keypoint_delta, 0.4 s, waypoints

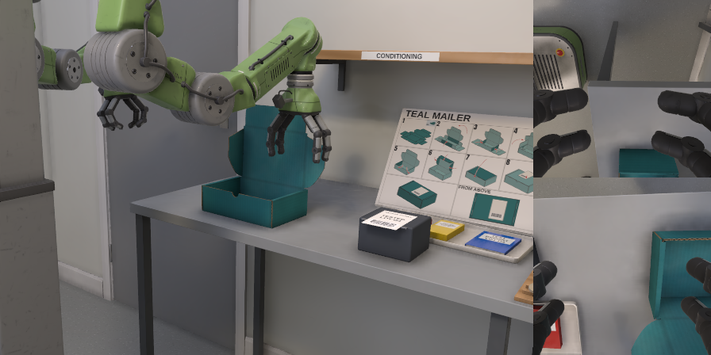R 76 219 1230, 0 100 1, -80 0 60, 104, tips 19 -60 146, 18 60 147, -18 60 147, -18 -60 147. L -404 222 1581, 15 98 -11, 61 0 80, 49, tips 18 33 131, 18 -33 131, -18 -32 131, -18 32 132. Base. Camera 1211, 0 22 98, 100 -2 0

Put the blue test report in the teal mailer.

R499499500504501498496500503t500500500i500500500m500500500r500500500 L499500500503500504497501497i500500500m500500500r500499500 B516451497
